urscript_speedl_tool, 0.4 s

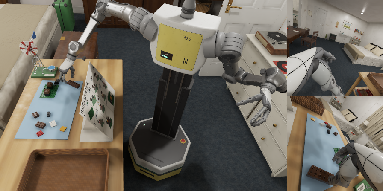R -465 991 1083, -4 100 1, -60 -2 -80, 48, tips 13 19 134, 26 83 136, 7 83 135, -11 44 71. L 524 706 602, -78 59 -20, -20 6 98, 104, tips 9 10 133, 25 -112 135, 6 -113 135, -11 -113 131. Camera 1066, 5 72 69, 100 -7 0

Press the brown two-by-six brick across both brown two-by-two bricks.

speedl(in_tool([0.029, -0.037, 0.043, 0.02, 0.06, -0.29]), a=5) # right
rq_move(137) # right
set_thumb([0.000, 0.000, 0.000]) # right
set_index([0.000, 0.000, 0.000]) # right
set_middle([0.000, 0.000, 0.000]) # right
set_ring([0.000, 0.000, 0.000]) # right
speedl(in_tool([0.000, 0.001, 0.000, 0.00, 0.00, 0.00]), a=5) # left
rq_move(0) # left
set_thumb([0.000, 0.000, 0.000]) # left
set_index([0.000, 0.000, 0.000]) # left
set_middle([0.000, 0.000, 0.000]) # left
set_ring([0.000, 0.000, 0.000]) # left
